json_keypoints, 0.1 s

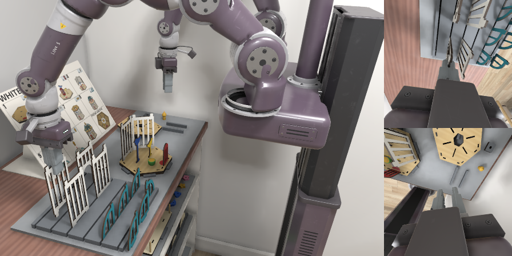R 398 -216 209, 1 0 -100, 49 -87 0, 20. L 503 312 170, -2 0 -100, -100 0 2, 3. Base. Camera 29 847 625, 22 -86 -46, -96 -27 4
{"right": {"points": [397.1, -216.3, 329.5, 388.0, -198.8, 209.4, 407.9, -233.8, 209.6]}, "left": {"points": [505.3, 311.7, 289.5, 491.0, 311.6, 169.8, 514.3, 311.6, 169.3]}, "base": [0.0, 0.0, 0.000]}

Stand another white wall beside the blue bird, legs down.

{"right": {"points": [396.4, -216.8, 329.6, 387.3, -199.2, 209.5, 407.2, -234.2, 209.6]}, "left": {"points": [504.2, 310.9, 331.9, 492.6, 311.8, 212.0, 512.6, 311.8, 211.8]}}
